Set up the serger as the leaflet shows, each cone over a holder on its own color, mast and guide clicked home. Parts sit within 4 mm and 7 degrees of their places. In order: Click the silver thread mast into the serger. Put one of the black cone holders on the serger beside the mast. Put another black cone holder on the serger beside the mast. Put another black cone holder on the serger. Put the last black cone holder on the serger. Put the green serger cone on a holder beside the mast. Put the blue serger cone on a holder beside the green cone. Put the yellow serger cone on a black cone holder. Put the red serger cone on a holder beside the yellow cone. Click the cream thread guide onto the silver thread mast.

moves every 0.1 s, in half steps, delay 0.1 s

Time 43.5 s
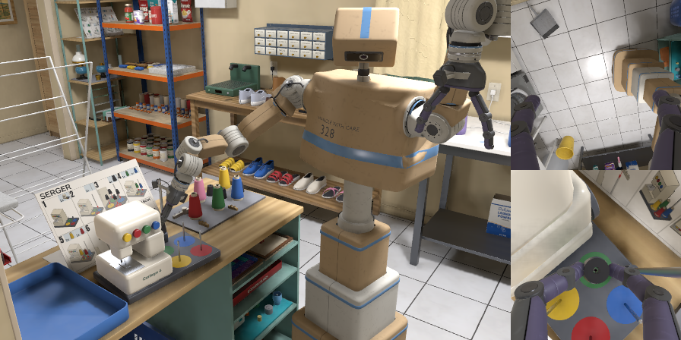C522 R417687611451587498496500600023t500481645i500520646e480631663 L601569479500600500435500576126t500575646i500426647e628521535

R504544502e494494503
R502554502e494492499
R502556500e495492493
R502546502e497492490
R502534502e499494488
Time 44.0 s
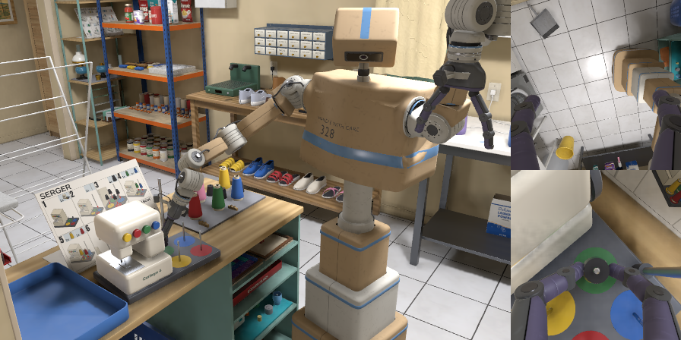C522 R418701611452587498496500600023t500481645i500520646e479629664 L601570479500600500435500576126t500575646i500426647e628521535

R502524502e499496488
R504516502t500522490i500466482e499498490
R504506502t500508498i500487496
Rt500499500i500501500
Rt500497500i500503500
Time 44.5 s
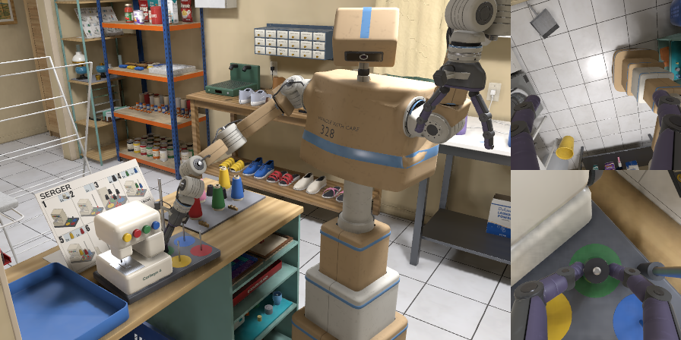C522 R418706611451587498495500600025t500480645i500521646e479629662 L601569479500600500435500576126t500575646i500426647e628521535

Rt500496500i500504500
Rt500493500i500507500
Rt500493500
Rt500496500i500504500
Rt500499501
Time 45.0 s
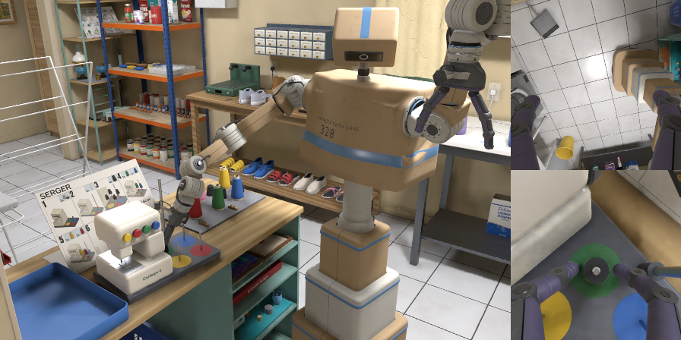C522 R418706611451587497495500600041t500471645i500528646e479629662 L601570479500600500435500576126t500575646i500426647e628521535

Rt500500501
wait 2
R504480502
R510460505500502500500e487482505
R524444518500510498500
R537436530500516498500t500499500i500501500
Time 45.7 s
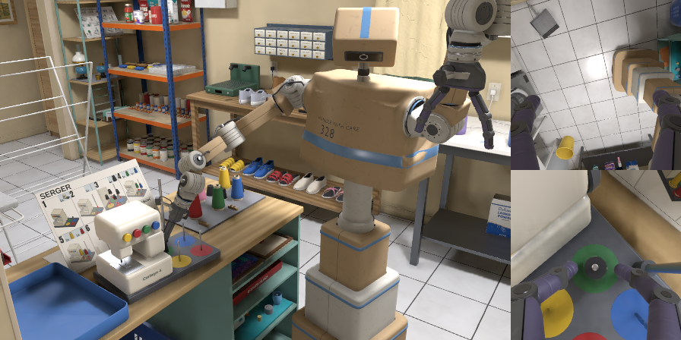C522 R419701611451587498497501600042t500471646i500529646e477627664 L601569479500600500435500576126t500575646i500426647e628521535

R531454529502514498500
R518476524502510498500
R512488517500508498500
R512490519500508498500
R514488519502508498500
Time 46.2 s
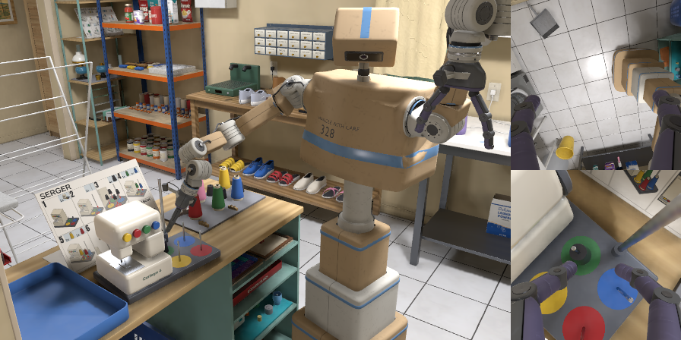C522 R425692618452588503508501600044t500470646i500530646e477627668 L601570479500600500435500576126t500575646i500426647e628521535

R514488519502508500500
R513486511500508502500e496494496
R512480497496504502500e474456495
R513486515500506498500e456416500
R516490566502520496500e464420519
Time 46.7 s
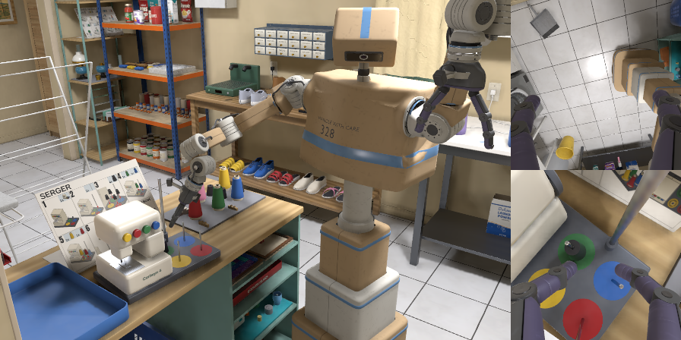C522 R428689620452587505513502599044t500470646i500530646e475623668 L601569479500600500435500576126t500575646i500426647e628521535

R518484598500532496500e474430540
R517484608499534494500e483440549
R511486610499534494500e492454558
R505488609498534496500e498458558
R501490609498534498500e502458559
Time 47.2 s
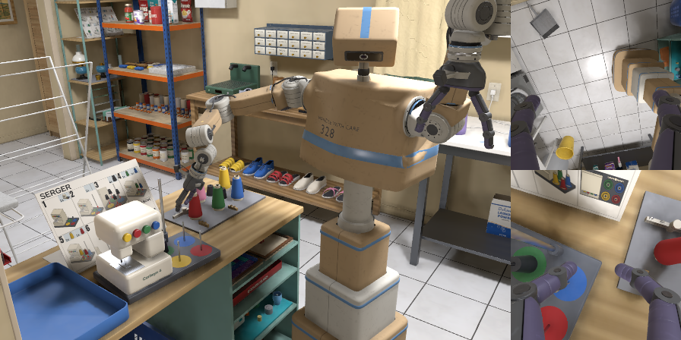C522 R432686647458589518541501591044t500470646i500530646e469605680 L601569479500600500435500576126t500575646i500426647e628521535

R500492604498532498500e506460559
R499492606496532496500e512464558
R499492608496532496500e518472560
R497492606496532498500
R499490606496532498500
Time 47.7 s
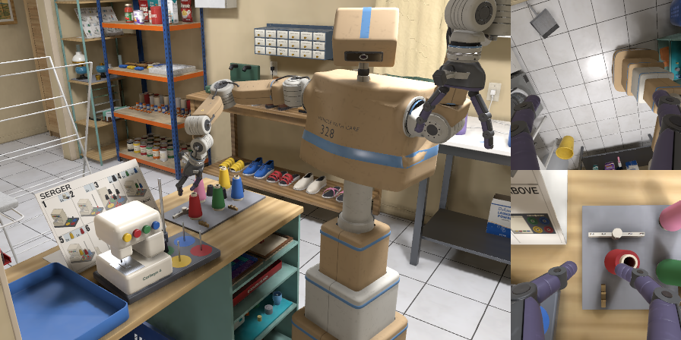C522 R432685677467591526567502574044t500470646i500530646e472595698 L601569479500600500435500576126t500575646i500426647e628521534

R501492607496532498500
R502494605496532498500
R503494607496532498500
R508496605496532498500
R514498604494532497500
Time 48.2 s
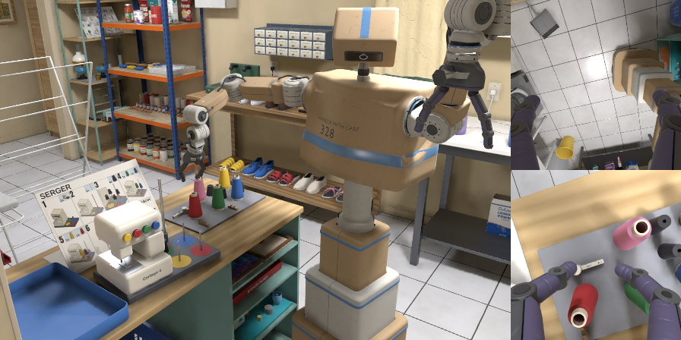C522 R432684706479593531587503550044t500470646i500530646e481592714 L601569479500600500435500576126t500575646i500426647e628521534

R522502603494532497500
R530508599494532497500
R543522591494530495500
R553534578494528495500
R550548559494526497500
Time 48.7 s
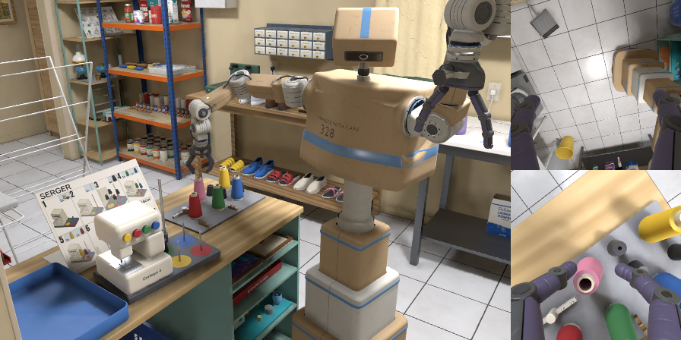C522 R441688733492595530598502521044t500470646i500530646e489591723 L601569479500600500435500576126t500575646i500426647e628521534

R541556536496522498500
R528550519498516498500
R514534505498510500500
R506518501498506500500
hold
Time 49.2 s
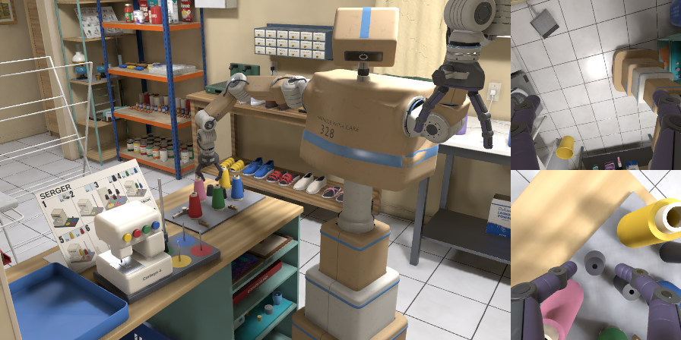C522 R448701741499596528600500505044t500470646i500530646e487594722 L600569479500600500435500576126t500575646i500426647e628521534

hold
hold
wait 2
R500496496
hold
hold
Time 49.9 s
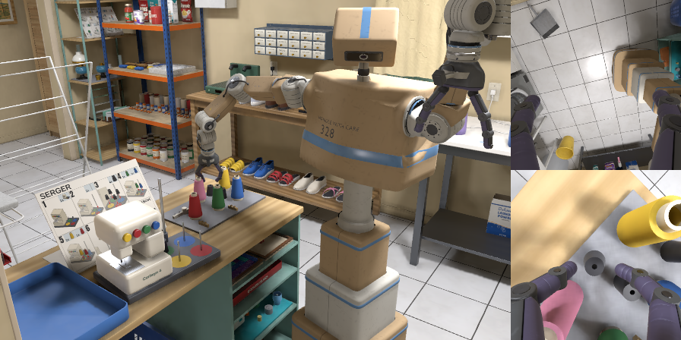C522 R448702740499596527600500505044t500470646i500530646e487594721 L601569479500600500435500576126t500575646i500426647e628521534

R504496500
hold
R502500500
R502510498
R504522498
R502532498
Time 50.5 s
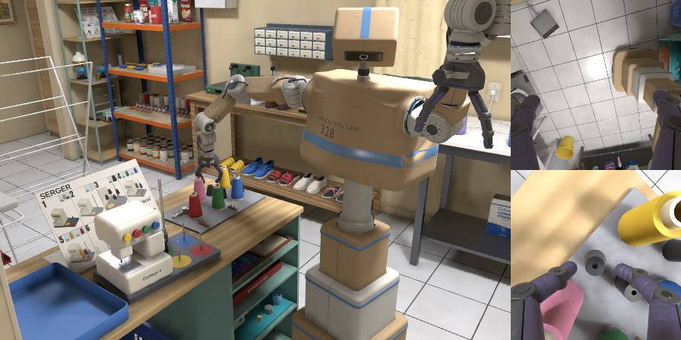C522 R448704740499596527600500505044t500470646i500530646e486595720 L601569479500600500435500576126t500575646i500426647e628521534

R502532500
R502524500
R502514498500500502500
hold
R504498500
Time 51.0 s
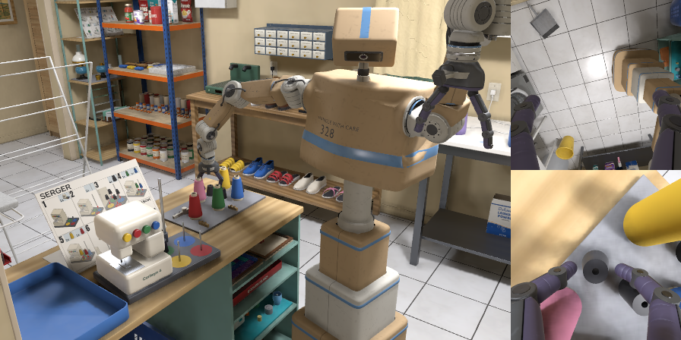C522 R448711740499596527600500505044t500470646i500530646e483600716 L601569479500600500435500576126t500575646i500426647e628521534

hold
Rt500505500i500495500
hold
Rt500505500
Rt500505500i500496500
Rt500505500i500496500
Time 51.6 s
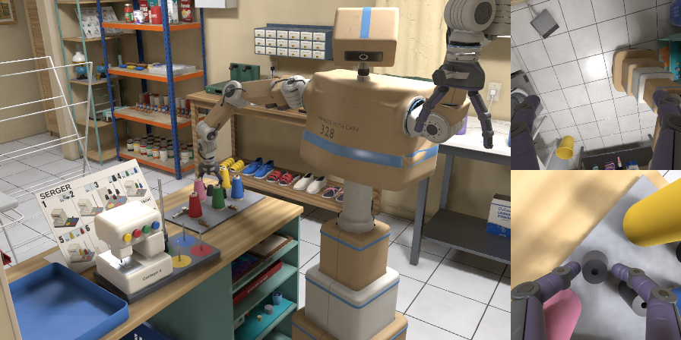C522 R448711740498596527600500505035t500475646i500526646e484600716 L601569479500600500435500576126t500575646i500426647e628521534

Rt500505500i500496500
Rt500505500i500496500
R502496500t500509497i500487496
Rt500520491i500470487
Rt500530484i500457475
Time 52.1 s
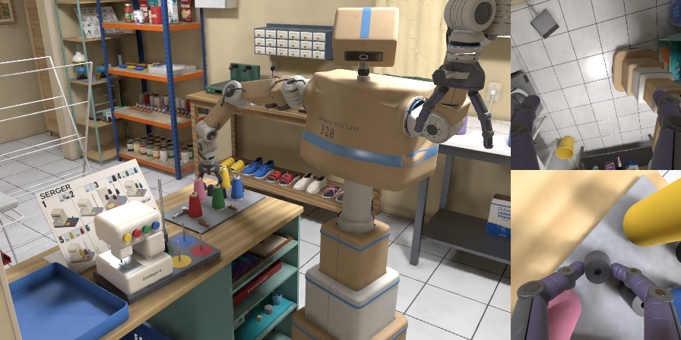C522 R448711740498596527600500505026t500480646i500523647e484600716 L601569479500600500435500576126t500575646i500426647e628521534

Rt500529484i500457474
Rt500529484i500456474
hold
hold
R496480502500496500500
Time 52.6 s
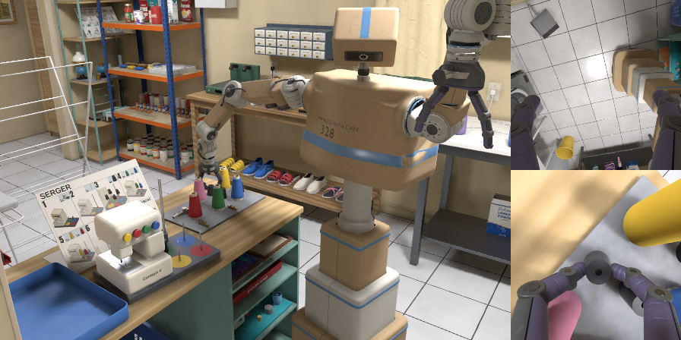C522 R448711740498596527600500505023t500482645i500522646e484600716 L601569479500600500435500576126t500575646i500426647e628521534

R486460503500492500500
R472440503502488500500
R460424500502482500500
R452416493502474498500
R447412485502468498500
